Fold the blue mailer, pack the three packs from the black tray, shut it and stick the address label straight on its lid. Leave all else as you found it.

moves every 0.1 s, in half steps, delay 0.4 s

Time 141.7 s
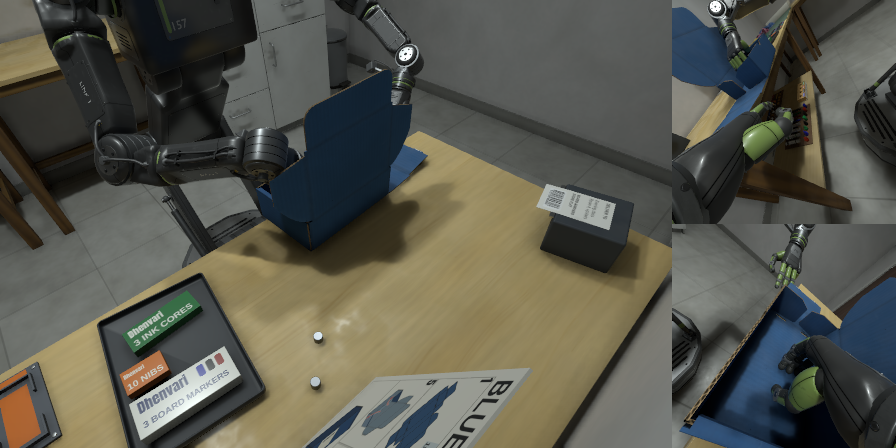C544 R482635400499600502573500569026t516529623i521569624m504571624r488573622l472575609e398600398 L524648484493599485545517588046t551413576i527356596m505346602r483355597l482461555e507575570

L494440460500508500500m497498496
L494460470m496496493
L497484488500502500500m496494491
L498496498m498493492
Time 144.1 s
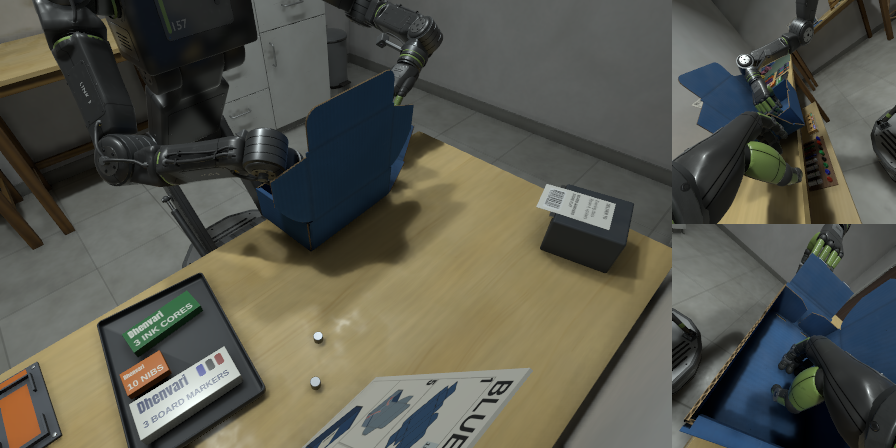C544 R482635400499600502573500569026t516529623i521569624m504571624r488573622l472575609e398600398 L518620456478594475559533574046t517487625i521417626m505435620r487417622l472416609e514586548

L481472437490510509500e505508438
L479480443490508507500e503506446
L472500453
L468518464m499499500
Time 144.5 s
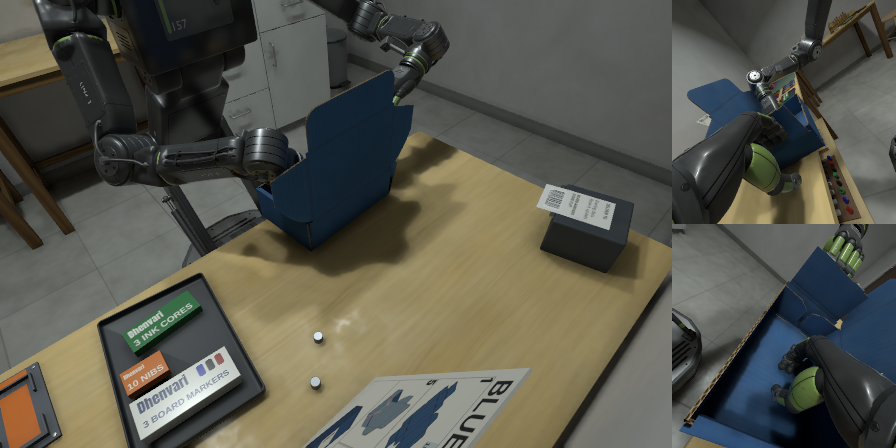C544 R482635400499600502573500569026t516529623i521569624m504571624r488573622l472575609e398600398 L513614440468589468562545564058t515489624i521417625m504416626r488417621l472414609e515590534

L469528470500500500500
L473536475
L479544479m500498500
L487542487
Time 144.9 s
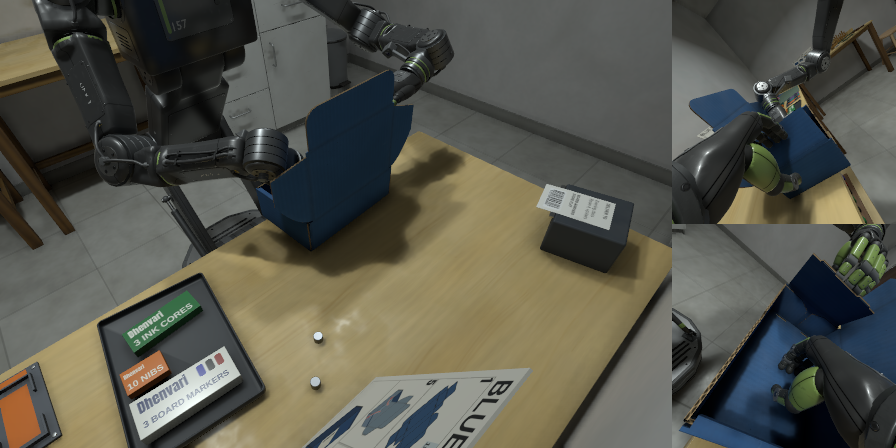C544 R482635400498600502573500569026t517529623i521569624m504571624r488573622l472575609e398600398 L508613430464586465562550560058t515489624i521417625m504416625r487417621l472414609e515592525

L492522494m500500501
hold
Lm500502500
L500500500m500503500
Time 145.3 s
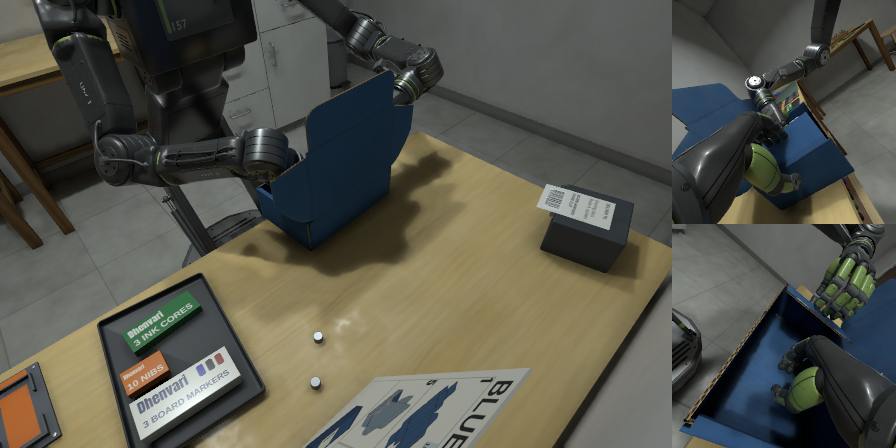C544 R482635400499600502573500569026t517529623i521569624m504571624r488573622l472575609e398600398 L504621425463586465562551560058t515489624i521417625m504414625r487417621l472414609e511596522

R494516498t499492501m500502501 L500504500504500494500t500495500m500500499r500505500l500505500
R494512500t498490501i500506501m500505501r500503500l500503500 L498514502513502485500
R496506500t498486501i500509501m500508501r500506500l500506500 L498520502519502477500t500495500l500505500
R496500500t499485501i500511501m500510501r500507500l500506500 L498518500523500475500t500496500r500505500l500505500
